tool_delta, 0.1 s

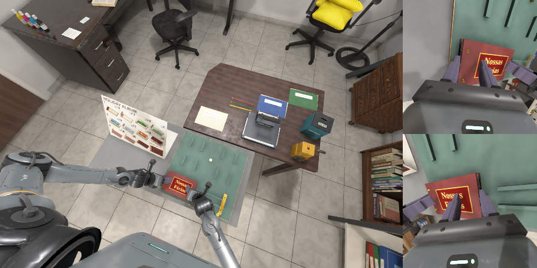R -55 930 20, -30 87 38, 84 43 -33, 44. L -202 930 78, 48 87 7, 84 -44 -33, 44. Base. Camera 979, 0 93 36, 100 0 0

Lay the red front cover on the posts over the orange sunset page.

R500504498500500500499 L501497499500500500499 B500500500
